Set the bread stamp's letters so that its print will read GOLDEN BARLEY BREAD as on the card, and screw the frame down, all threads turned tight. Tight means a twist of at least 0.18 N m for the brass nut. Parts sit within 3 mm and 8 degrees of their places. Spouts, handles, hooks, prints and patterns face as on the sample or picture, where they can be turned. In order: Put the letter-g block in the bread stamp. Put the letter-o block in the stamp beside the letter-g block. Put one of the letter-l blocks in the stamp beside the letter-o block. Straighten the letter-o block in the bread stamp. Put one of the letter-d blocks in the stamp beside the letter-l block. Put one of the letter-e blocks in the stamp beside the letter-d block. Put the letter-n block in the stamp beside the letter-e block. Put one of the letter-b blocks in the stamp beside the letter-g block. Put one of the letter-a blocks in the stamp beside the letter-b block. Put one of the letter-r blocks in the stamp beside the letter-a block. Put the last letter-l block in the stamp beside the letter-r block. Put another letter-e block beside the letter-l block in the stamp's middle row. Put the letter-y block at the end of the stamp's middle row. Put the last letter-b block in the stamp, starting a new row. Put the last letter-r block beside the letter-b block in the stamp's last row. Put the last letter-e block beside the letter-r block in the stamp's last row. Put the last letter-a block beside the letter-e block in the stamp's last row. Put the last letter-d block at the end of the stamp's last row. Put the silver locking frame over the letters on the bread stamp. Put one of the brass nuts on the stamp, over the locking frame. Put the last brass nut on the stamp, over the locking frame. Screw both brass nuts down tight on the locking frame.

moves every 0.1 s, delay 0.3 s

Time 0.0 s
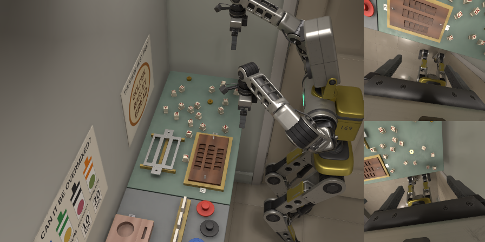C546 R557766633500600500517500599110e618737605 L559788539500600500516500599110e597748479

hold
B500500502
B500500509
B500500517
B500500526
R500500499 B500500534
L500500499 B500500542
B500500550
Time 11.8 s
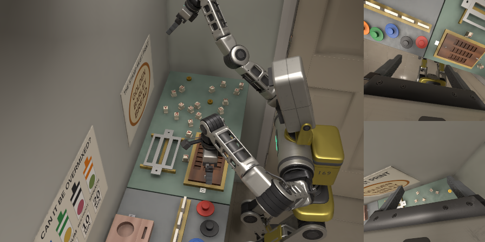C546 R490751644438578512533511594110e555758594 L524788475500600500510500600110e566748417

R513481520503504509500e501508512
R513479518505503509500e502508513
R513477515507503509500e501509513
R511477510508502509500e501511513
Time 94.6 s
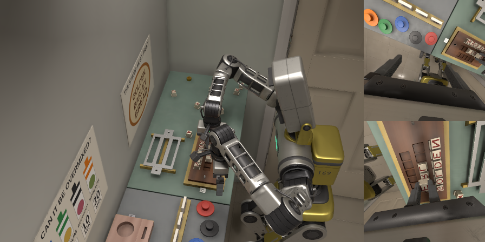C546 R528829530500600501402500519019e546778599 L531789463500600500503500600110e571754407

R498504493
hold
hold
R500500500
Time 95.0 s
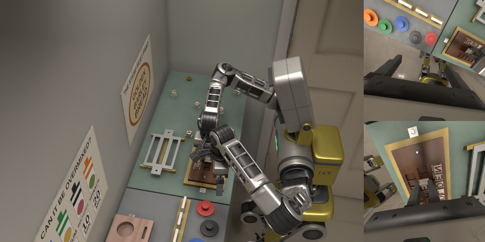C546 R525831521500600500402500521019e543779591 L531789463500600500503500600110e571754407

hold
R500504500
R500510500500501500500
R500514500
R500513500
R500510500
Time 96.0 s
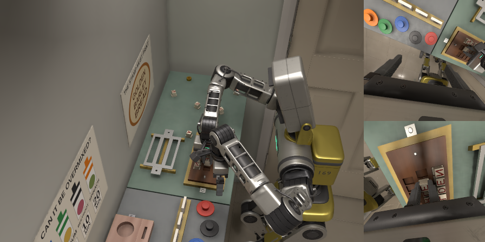C546 R525838521500600500402500522019e542782591 L531789463500600500503500600110e571754407

R500501500500500500507
hold
hold
R500494500e502493500
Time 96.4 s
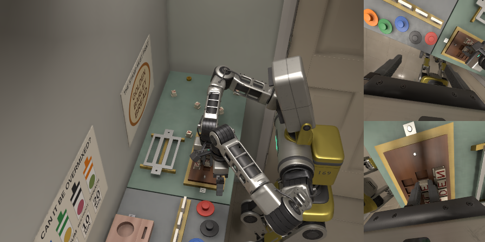C546 R525839521500600500402500522029e542783591 L531789463500600500503500600110e571754407

R500484500
R500479504500502500500
R501482510500505500500
R501488521500511500509
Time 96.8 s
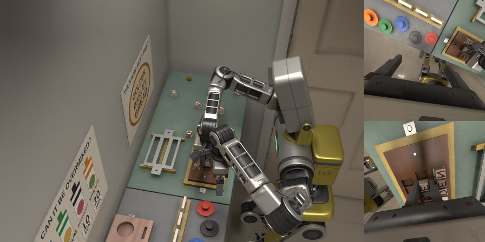C546 R525838521500600500402500522026e542780591 L531789463500600500503500600110e571755407

R501495535500519500500
R502499547500525500500
R503500556500530500500e527499547
R504500560500532500500e533500548
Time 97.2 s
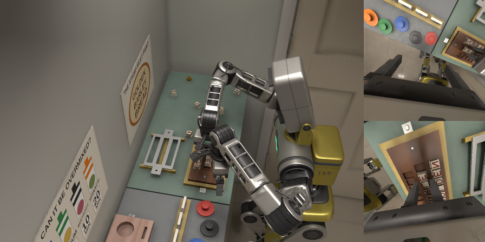C546 R526831528500600500406500534035e546778600 L531789463500600500503500600110e571755407

R504500560500533500500e536505546
R503500560501533499500e538508542
R503500561501533499500e540509537
R504500561500533500500e542512533
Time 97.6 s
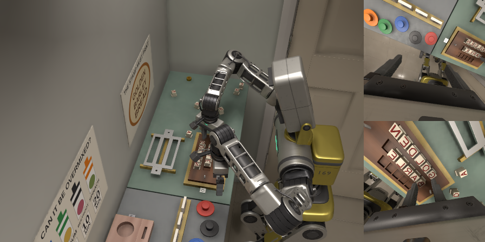C546 R528831552499600500430500572035e561779620 L531789463500600500503500600110e571754407

R504500561500532500500e542513528
R503500560501532500500e540513523
R503500560501533500500e537513518
R503500561501533500500
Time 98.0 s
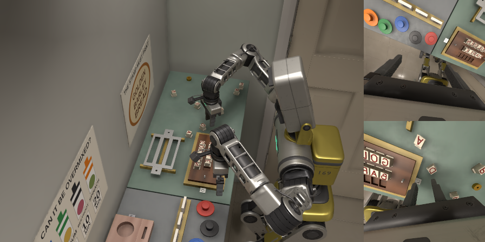C546 R530831579500600499474501597035e580784635 L531789463500600500503500600110e571755407

R503500561500533500500
R503501560500533500500
R503504560501532499500
R503508557501530499500
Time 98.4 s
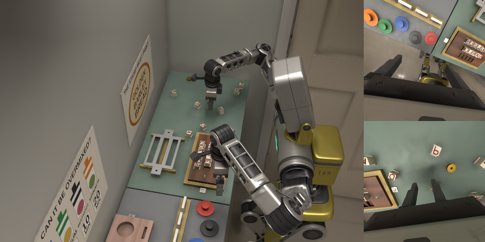C546 R532831606500600500524500597035e596791641 L531788463500600500503500600110e571754407

R502510551501528500500
R502510540501522501500
R501508526501514501500
R500505513501507500500
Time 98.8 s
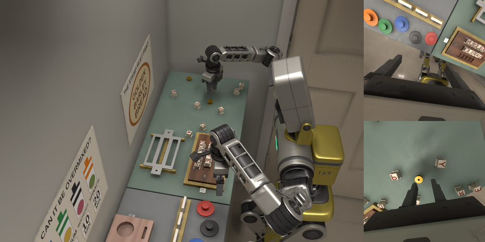C546 R535833631501600499566500575035e604795643 L531789463500600500503500600110e571754407

R499502504
R499501501500500500500
R500500500
hold
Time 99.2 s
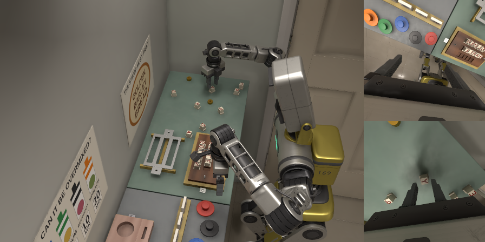C546 R536836641500600500579500561035e606796643 L531789463500600500503500600110e571754407

R500504499
R500512500
R500516500
R500513500
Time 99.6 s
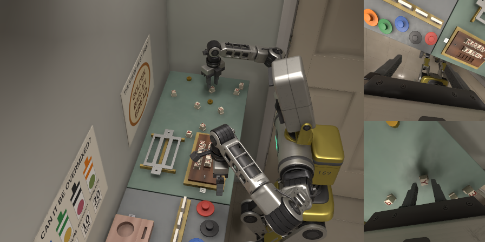C546 R535836641500600500579500561035e606796643 L531789463500600500503500600110e571754407

R500508500
R500504500
R500502500500500500465
hold
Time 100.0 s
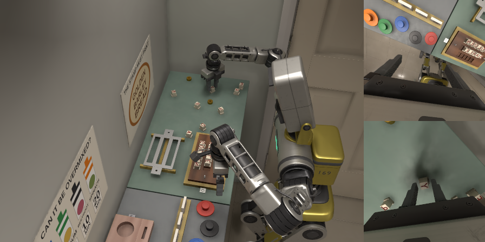C546 R535842641500600500579500561035e607797643 L531789463500600500503500600110e571754407

hold
hold
R500496500
R500488500
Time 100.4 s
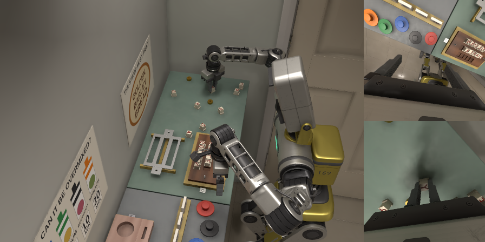C546 R536843641500600500579500561019e607797643 L531789463500600500503500600110e571754407

R499481497500498500500
R499478491500495500500
R499479480500490500500
R498480467500483500500
R497485456500477500500e487489497
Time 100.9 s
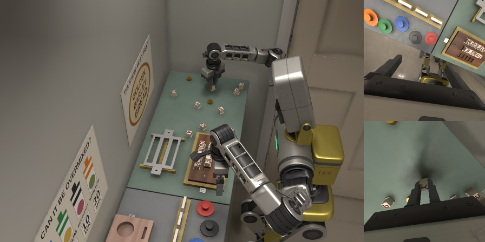C546 R535837640500600500578500563019e606796643 L531789463500600500503500600110e571754407

R496491447500473500500e483486496
R496496443500471500500
R497500443499471499500
R497500443499471499500
